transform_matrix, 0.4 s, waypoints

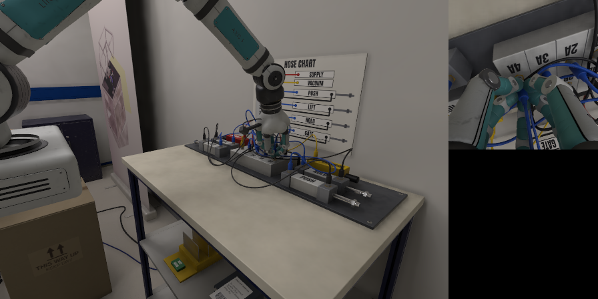R 715 -74 81, 30 10 -95, 89 33 31, 6, tips 0 -14 143, 11 -2 145, 5 8 145, -5 8 144, -11 -2 145. Base. Camera 130 -552 324, 59 75 -30, 79 -62 -1
matrix: -0.341 0.892 0.298 0.715 0.940 0.327 0.098 -0.074 -0.010 0.313 -0.950 0.081; gripper: 0.006; thumb: 0.000 -0.014 0.143; index: 0.011 -0.002 0.145; middle: 0.005 0.008 0.145; ring: -0.005 0.008 0.144; little: -0.011 -0.002 0.145
base: 0.000 0.000 0.000

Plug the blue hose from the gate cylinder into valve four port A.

matrix: -0.341 0.892 0.296 0.715 0.940 0.327 0.098 -0.074 -0.009 0.312 -0.950 0.069; gripper: 0.014; thumb: 0.000 0.004 0.132; index: -0.020 0.007 0.120; middle: -0.013 -0.017 0.120; ring: 0.012 -0.016 0.120; little: 0.021 0.006 0.119
